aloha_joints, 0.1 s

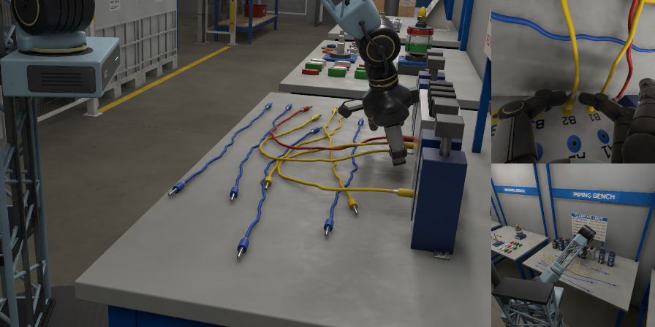R joints 43 53 36 97 -20 24 -88, 815 -159 875, 32 23 -92, 9 96 27, 18, tips 0 -22 158, 30 118 163, 0 19 160, -30 115 164. Torso joints 522. Base. Camera 368 -1426 1293, 9 94 -33, 100 -8 4
[0.755, 0.922, 0.622, 1.688, -0.347, 0.427, -1.539, 0.12, 0.000, -0.022, 0.158, 0.030, 0.118, 0.163, 0.000, 0.019, 0.160, -0.030, 0.115, 0.164, 0.522, 0.000, 0.000, 0.000]

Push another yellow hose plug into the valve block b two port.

[0.761, 0.929, 0.629, 1.680, -0.346, 0.447, -1.549, 0.06, 0.000, -0.018, 0.158, 0.030, 0.124, 0.157, 0.000, 0.015, 0.161, -0.030, 0.124, 0.157, 0.522, 0.000, 0.000, 0.000]
